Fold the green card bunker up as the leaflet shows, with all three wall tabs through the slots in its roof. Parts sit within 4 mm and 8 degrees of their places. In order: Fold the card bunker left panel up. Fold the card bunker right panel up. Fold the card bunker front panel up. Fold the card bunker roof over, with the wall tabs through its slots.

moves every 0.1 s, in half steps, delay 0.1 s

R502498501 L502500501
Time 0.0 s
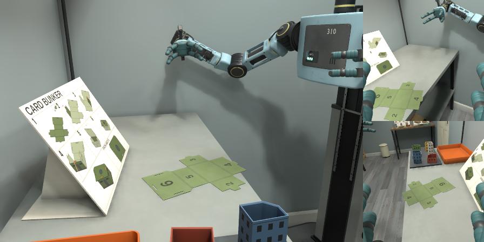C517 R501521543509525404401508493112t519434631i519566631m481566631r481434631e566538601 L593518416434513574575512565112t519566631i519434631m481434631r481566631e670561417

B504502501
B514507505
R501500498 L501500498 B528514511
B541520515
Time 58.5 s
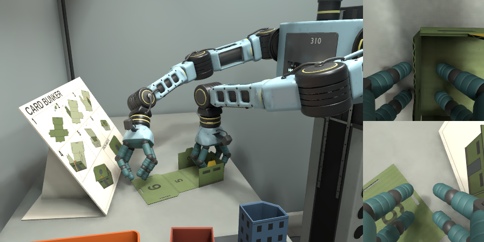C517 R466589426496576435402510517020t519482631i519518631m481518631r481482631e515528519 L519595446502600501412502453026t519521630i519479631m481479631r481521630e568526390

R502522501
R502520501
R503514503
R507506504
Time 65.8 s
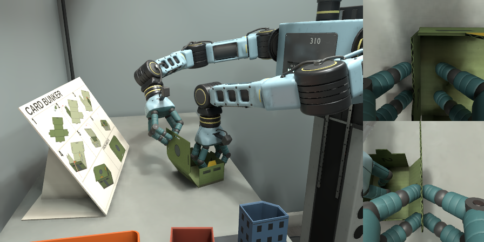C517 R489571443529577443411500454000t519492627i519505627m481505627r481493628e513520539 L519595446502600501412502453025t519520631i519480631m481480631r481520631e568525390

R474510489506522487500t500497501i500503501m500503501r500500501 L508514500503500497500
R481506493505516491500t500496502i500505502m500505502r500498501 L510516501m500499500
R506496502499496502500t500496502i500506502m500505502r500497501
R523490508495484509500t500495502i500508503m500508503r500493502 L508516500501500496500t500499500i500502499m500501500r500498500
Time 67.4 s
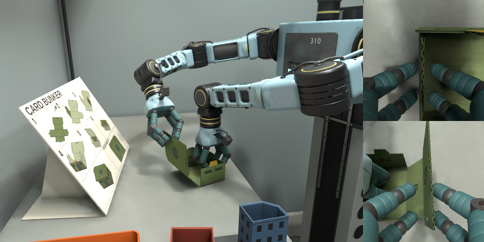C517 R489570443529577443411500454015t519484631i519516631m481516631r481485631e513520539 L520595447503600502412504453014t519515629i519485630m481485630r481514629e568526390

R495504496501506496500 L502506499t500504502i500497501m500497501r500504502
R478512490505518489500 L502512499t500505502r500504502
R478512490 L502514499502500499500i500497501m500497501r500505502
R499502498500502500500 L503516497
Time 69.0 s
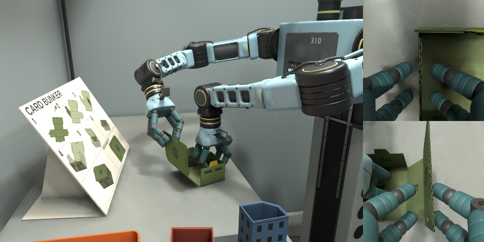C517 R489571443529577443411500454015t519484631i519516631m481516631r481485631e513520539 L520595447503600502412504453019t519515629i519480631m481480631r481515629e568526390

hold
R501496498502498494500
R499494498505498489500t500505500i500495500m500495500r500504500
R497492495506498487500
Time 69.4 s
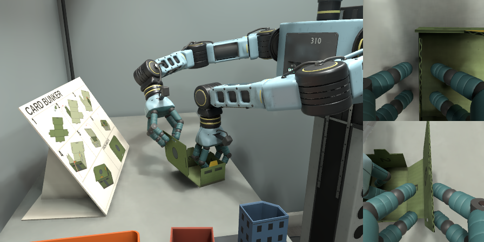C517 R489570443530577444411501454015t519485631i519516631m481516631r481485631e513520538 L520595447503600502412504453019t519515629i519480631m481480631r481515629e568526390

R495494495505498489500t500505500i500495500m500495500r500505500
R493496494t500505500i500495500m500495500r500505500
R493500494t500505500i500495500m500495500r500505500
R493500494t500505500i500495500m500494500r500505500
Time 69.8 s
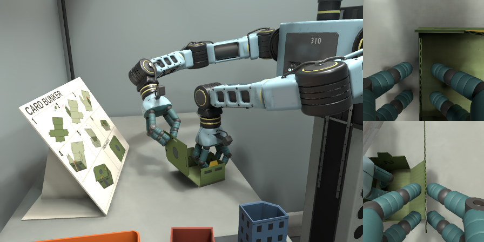C517 R488569442535576446412508453003t519491631i519510631m481510631r481490631e513520534 L520595447503600502412504453019t519515629i519480631m481480631r481515629e568526390

R495502496t500504500i500495500m500495500r500505500
R497500497t500503498i500494497m500494497r500504498
Rt500509495i500485492m500485492r500513493
Rt500515491i500477485m500477485r500522486
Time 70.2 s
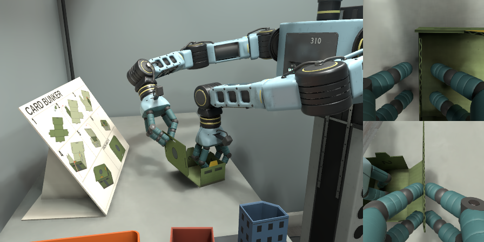C517 R487570442536576446412508453000t519494631i519508632m481507632r481493631e513520533 L520595447503600502412504453019t519515629i519480631m481480631r481515629e568526390

Rt500516491i500476485m500477485r500523485
Rt500515492i500477486m500478487r500523486
R500500500
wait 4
R499500502
hold
hold
L502510499501500498500t500506502i500499500m500499500
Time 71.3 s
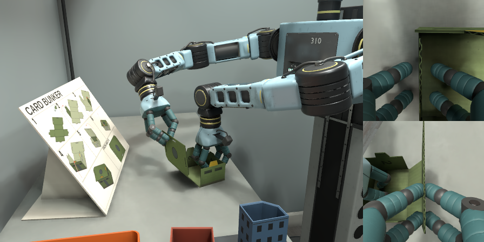C517 R487570442536576446412508453000t519495630i519507630m481506630r481494630e513520533 L520595447503600502412504453019t519515629i519480631m481480631r481515629e568526390

L502504499t500508502i500497500m500497500r500508502
L502500499t500509502i500495500m500495500r500510502
L502494499t500509502r500510502
L502488499500500500500t500509502r500509502
L504480499499500504500t500503501i500501500m500501500r500502501
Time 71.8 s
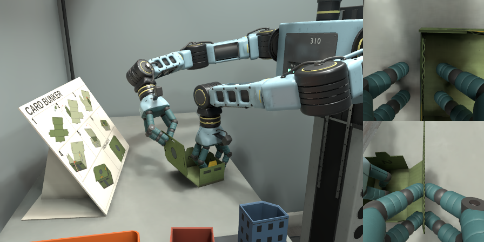C517 R487570442536576446412508453000t519495630i519507630m481506630r481494630e513520533 L520595447504600502412504453030t519522630i519476631m481476631r481522630e568525390

L504470499494500513500t500494499i500510498m500511498r500490498
L506464500490500520500t500487497i500517495m500518495r500482495
L506468502486500527500t500496500i500503500m500503500r500497500
L508478502485500531500t500497500i500504500m500504500r500496500
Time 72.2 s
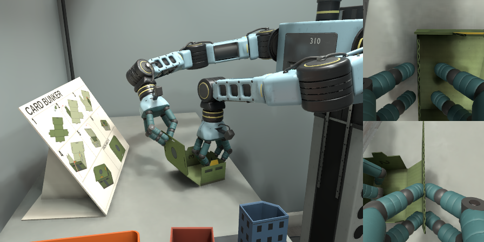C517 R487570442536576446412508453000t519495630i519506630m481506630r481494630e513520533 L520591447497600499412497453015t519517629i519486628m481486629r481514629e568523388

L506488502483500533500t500504502i500494503m500493503r500507503
L508496502482500534500t500502501
L507498504482500534500
L507500504482500534500m500498500
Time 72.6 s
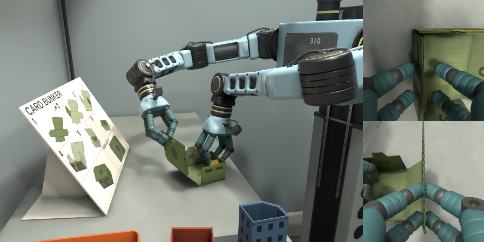C517 R487570442536576446412508453000t519495630i519506630m481506630r481494630e513520533 L520589447480597489414477454021t519519631i519482631m481482631r481518631e568520387

L508500502485500531500
L506500502486500527500
L504500501490500522500
L504500501491500516500
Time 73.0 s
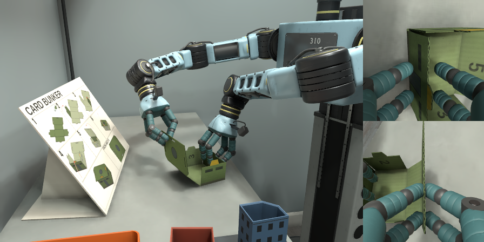C517 R487570442536576446412508453000t519495630i519506630m481506630r481494630e513520533 L520588447464591481419459457022t519519631i519481631m481481631r481519631e568519388

L504500501495500511500
hold
hold
hold
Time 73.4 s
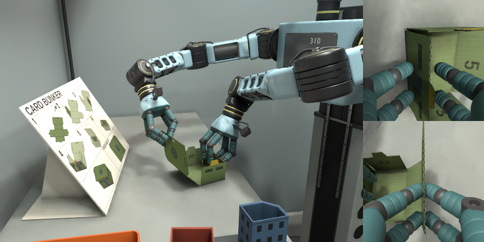C517 R487570442536576446412508453000t519495630i519506630m481506630r481494630e513520533 L521589447459588478422453458022t519519631i519481631m481481631r481519631e567519389

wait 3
L502500499
hold
hold
L508498500
L512498503
L515498506
L517500507
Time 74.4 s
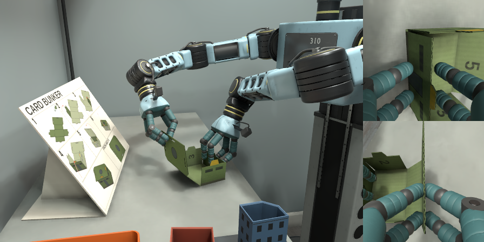C517 R487570442536576446412508453000t519495630i519507630m481506630r481494630e513520533 L521589447459588478422453458022t519519631i519481631m481481631r481519631e567519389

L517500507
L515500506
L511500505
hold
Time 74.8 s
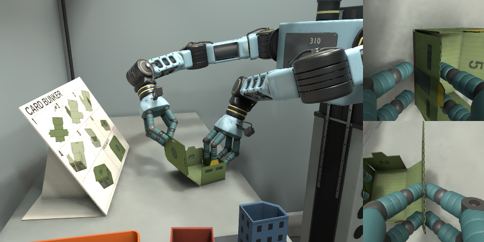C517 R487570442536576446412508453000t519495630i519507630m481506630r481494630e513520533 L523589448459588478422453458022t519519631i519481631m481481631r481519631e567520389

L506500502
hold
L504498501
hold
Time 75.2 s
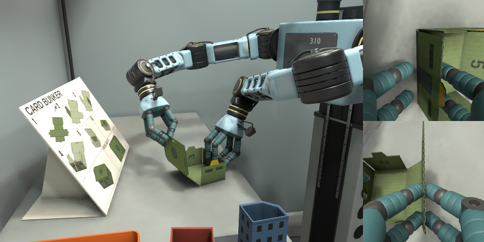C517 R487570442536576446412508453000t519495630i519507630m481506630r481494630e513520533 L524589448459588478422453458022t519519631i519481631m481481631r481519631e567520390

Rt500513493i500476485
hold
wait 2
L504500501
hold
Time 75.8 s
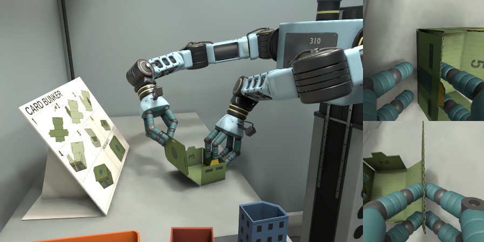C517 R487570442536576446412508453000t519495630i519506630m481506630r481494630e513520533 L524589449459588478422453458022t519519631i519481631m481481631r481519631e567520390

hold
hold
L504498499
hold
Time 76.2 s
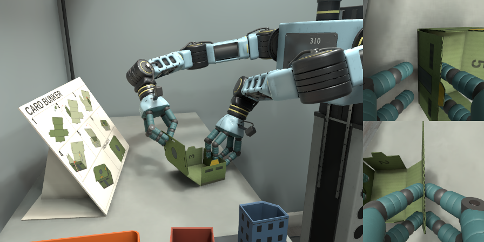C517 R487570442536576446412508453000t519495630i519506630m481506630r481494630e513520533 L524589449459588478422453458022t519519631i519481631m481481631r481519631e567520390

hold
hold
L502500501
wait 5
L499498498
L495498496
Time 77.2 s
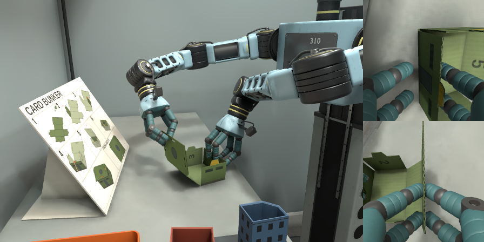C517 R487570442536576446412508453000t519495630i519506630m481506630r481494630e513520533 L525589449459588478422453458022t519519631i519481631m481481631r481519631e567520390

L493498494
L491498493
L491498493501500496500t500504500i500496500m500496500r500504500
L491498495505500491500
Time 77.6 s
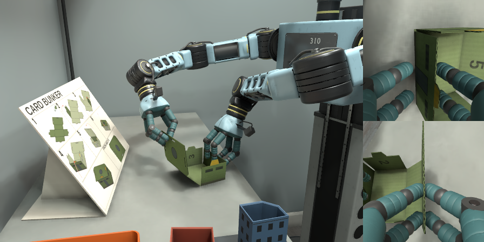C517 R487570442536576446412508453000t519495630i519506630m481506630r481494630e513520533 L523589448459588478422453458022t519519631i519481631m481481631r481520631e567520389

L493498496509500484500
L494498498513500477500
L496496499516500471500
L496496499517498469500
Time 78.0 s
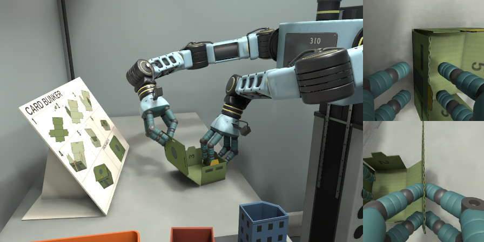C517 R487570442536576446412508453000t519495630i519506630m481506630r481494630e513520533 L522589448467593482418463456030t519523631i519477631m481477631r481523631e568520388

L496496499517498467500
L496496499517500467500
L498500499517500467500
L496504499517500467500
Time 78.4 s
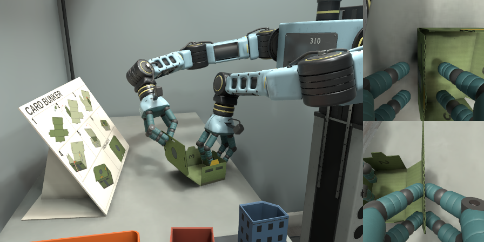C517 R487570442536576446412508453000t519495630i519506630m481506630r481494630e513520533 L522588448484598491414482453030t519523631i519477631m481477631r481523631e568521387

L498512499517500469500
L498524499513500475500
L501532498509500482500
L501534498505500489500
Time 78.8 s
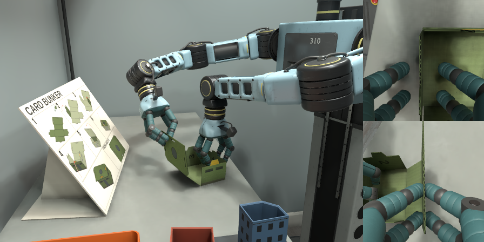C517 R487570442536576446412508453000t519495630i519506630m481506630r481494630e513520533 L521591448500600500412500452030t519523631i519477631m481477631r481523631e568523388

L502532499
L502526501
L502520501
L502516501
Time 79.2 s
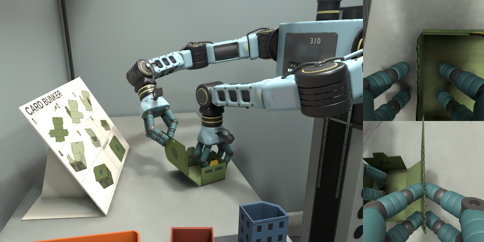C517 R487570442536576446412508453000t519495630i519506630m481505630r481494630e513520533 L521595448503600501412503452030t519523631i519477631m481477631r481523631e568526389

Rm500479487r500523485 L502516501501500498500t500497500i500506499m500505499r500495499
Lt500491497i500516495m500515495r500486496
Lt500485495i500524491m500524491r500477492
Lt500485495i500521491m500521491r500478491
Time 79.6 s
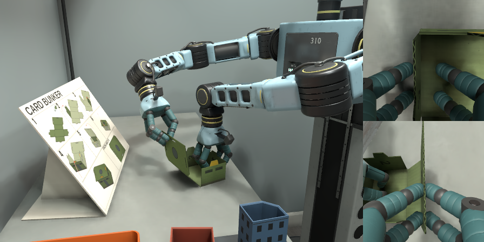C517 R487570442536576446412508453000t519495630i519506630m481505630r481494630e513520533 L521595448502600501412503452016t519518629i519485629m481484629r481516629e568526390

Lt500493499i500510496m500510497r500490497
L506506500t500500502i500502500m500501501r500499501
Lt500505504i500498502m500497503r500502503
Lt500506503i500496502m500495502r500504502
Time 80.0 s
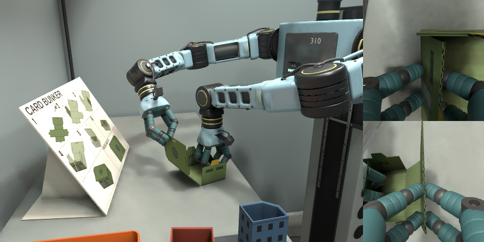C517 R487570442536576446412508453000t519495630i519506630m481506630r481494630e513520533 L521596448503600502412504452000t519509626i519492627m481493627r481508626e568526390

Lt500507503i500495502m500494502r500506502
Lt500505503i500497502m500497502r500504503
Lt500510503i500492502m500493502r500509503
Lm500493501r500510503
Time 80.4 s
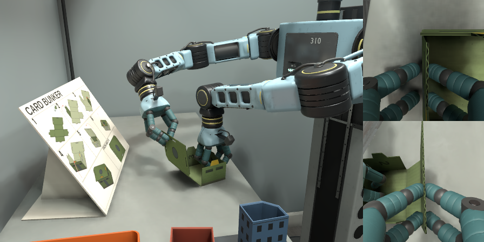C517 R487570442536576446412508453000t519495630i519506630m481506630r481494630e513520533 L521596448503600501412504452005t519510627i519488629m481488629r481509627e568526390

Lt500510503i500494501m500494501r500510503
Li500496501m500496501
hold
Lt500507503r500508503
Li500498500m500498500
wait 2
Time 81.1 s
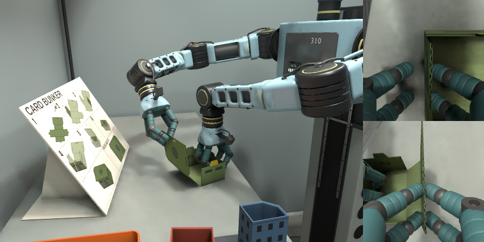C517 R487570442536576446412508453000t519495630i519506630m481506630r481494630e513520533 L521596448503600501412504452017t519513628i519481631m481480631r481512628e568526390

R504496501503498497500
R509492505504496493500
R518488509501496498500
R527486514496496505500
R534484518493498510500
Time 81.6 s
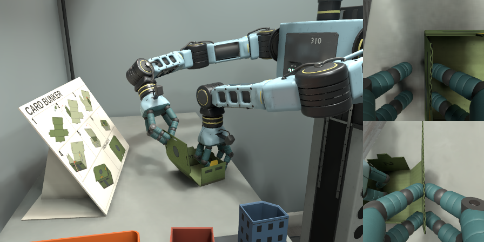C517 R488569443538576447413510452000t519495630i519506630m481506630r481494630e513520533 L521596448503600501412504452017t519513628i519480631m481480630r481512628e568526390

R540486521492498514500 Lt500508503
R538488519492500512500
R534492518494500513500
R527496514495500509500
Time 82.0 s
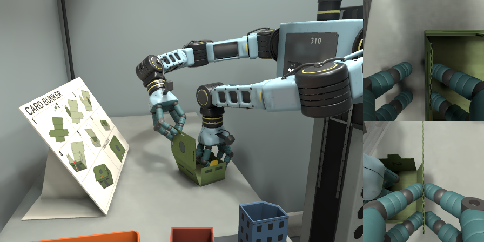C517 R493567446533577445413502451000t519494630i519506630m481506630r481494630e514519542 L521596448503600501412504452017t519513628i519480631m481480630r481512628e568526390

R522498510496500507500
R515498506
hold
hold
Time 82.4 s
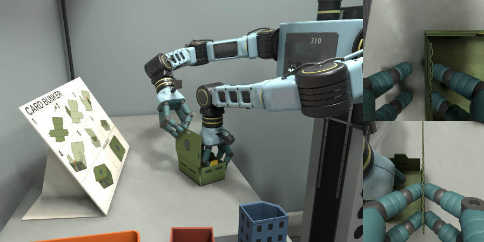C517 R497566448529576442413496451000t519494630i519506630m481506630r481494630e515519548 L521596448503600501412504452017t519513628i519480631m481480630r481513628e568526390

R502500501
R502500501500500500500
hold
R504500501r500522487
hold
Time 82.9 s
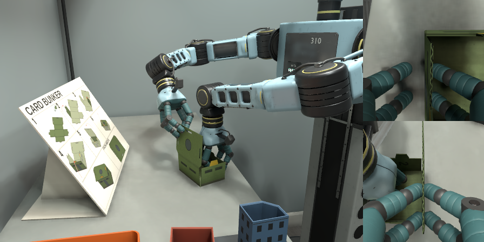C517 R497566448529576442413496451000t519494630i519506630m481506630r481494630e515519548 L521596448503600501412504452018t519513628i519480631m481480630r481513628e568526390

R504500501500500500500
hold
hold
R502500499500500500500
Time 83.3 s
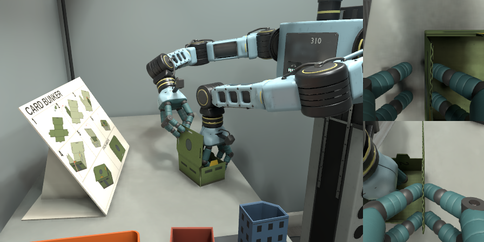C517 R498566448529576442413495451000t519494630i519506630m481506630r481494630e515519549 L521596448503600501412504452018t519513628i519480631m481480630r481513628e568526390

hold
R502500501
R502500501500500500500
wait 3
R497500497
R491500493503500497500
R482500489504500493500
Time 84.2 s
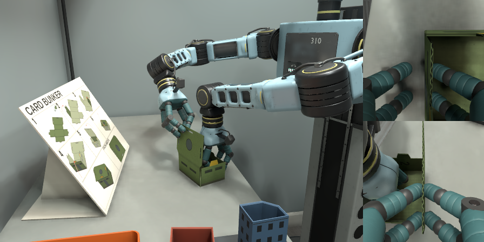C517 R498566448528576442413495451000t519494630i519506630m481506630r481494630e515519549 L521596448503600501412504452018t519514628i519480631m481480630r481513628e568526390

R475502485505500491500
R468506481505500489500
R468508481507500490500
R468510481507500490500
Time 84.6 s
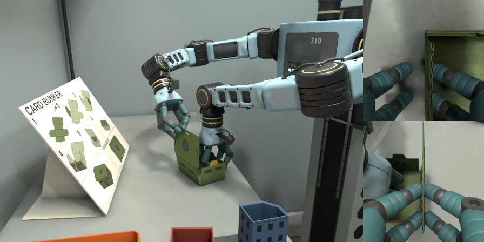C517 R495567446532576444413499451000t519494630i519506630m481506630r481494630e514520544 L521595448503600501412504452018t519514628i519480631m481480630r481513628e568526390

R473510484507500491500 Lr500508503
R481510486 L499504496t500508503i500498501m500499501r500509503
R486508490503502497500 L501500496t500510503i500496501m500496501r500511503
L499494496t500512503i500495501m500495501r500512503
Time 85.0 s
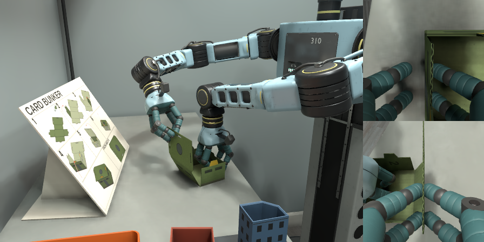C517 R490568444536576446413506450000t519494630i519506630m481506630r481494630e513520537 L521595448503600501412504452018t519514628i519480631m481480631r481513628e568526390

L502492499t500510502i500496500m500496500r500510502
R502500501500500500500 L502486499499500502500t500508502r500509502
R504498501 L502478501499500504500t500502501i500502500m500502500r500502501
L500468500494500513500t500497500i500504500r500497500
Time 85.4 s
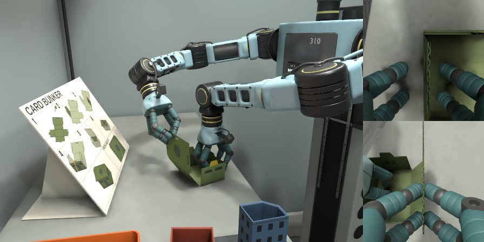C517 R489569443536576447413507451000t519494630i519506630m481506630r481494630e513521535 L521594448504600501412504452034t519525631i519475631m481475631r481524631e568526390

L498464501490498520500t500496499i500504499m500503499
L499468502486498527500r500498499e498470493
L501478502483498531500t500498499i500502499m500503499r500498499e497474497
L503488503483500533500t500497500i500502500m500502500r500497500e496476501
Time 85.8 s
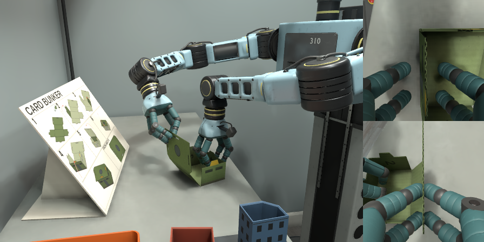C517 R489569443536576447413507451000t519494630i519506630m481506630r481494630e513521535 L520590448495600497413494452028t519523631i519479631m481478631r481522631e568522388

L505496504483500533500t500499500i500501500m500501500r500498500
L505498504482500534500
L508500502482498534500i500499500m500499500
L508500502483498531500t500499500i500501500m500501500r500499500
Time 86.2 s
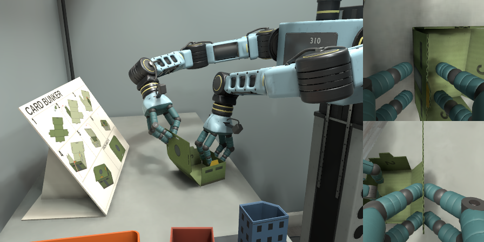C517 R489569443536576447413507451000t519494630i519506630m481506630r481494630e513520535 L520588448478597487416474453025t519521631i519480631m481480630r481520631e567519389

L506500502486498527500
L504500501488500521500i500501500m500501500
L504500501491500516500
L504500501495500511500r500499500
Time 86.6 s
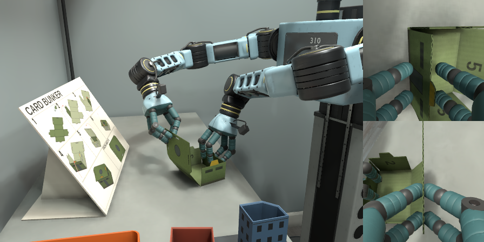C517 R489569443536576447413507451000t519494630i519506630m481506630r481494630e513520535 L521588448463591479421458455023t519520631i519481631m481480630r481520631e566518390

hold
hold
hold
hold
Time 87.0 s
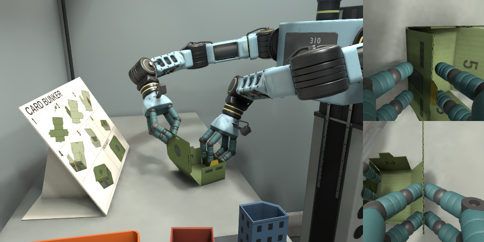C517 R489569443536576447413507451000t519494630i519506630m481506630r481494630e513520535 L521588448459588477423453456023t519520631i519481631m481480630r481519631e566518391

hold
Rt499514493
R504498499
hold
Ri500478487
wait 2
L506500502
L510500503
L515500506
L515498506
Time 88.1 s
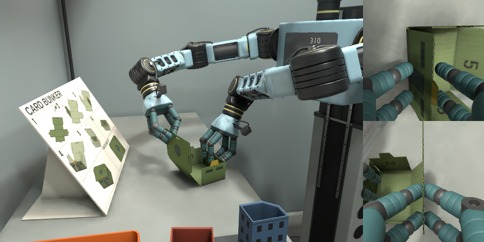C517 R489569443536576447413507451000t518494630i519506630m481506630r481494630e513520535 L521588448459588477423453456023t519520631i519481631m481480630r481519631e566518391

L515498506
L513498506
L511500505
hold
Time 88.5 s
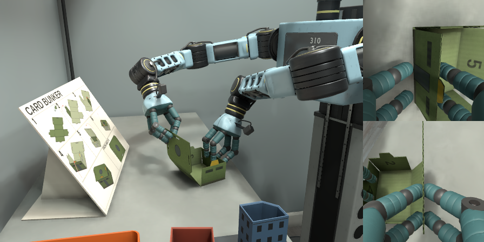C517 R489569443536576447413507451000t518494630i519506630m481506630r481494630e513520535 L523588449459588477423453456023t519520631i519481631m481480630r481519631e566519391

L506500502
hold
hold
hold
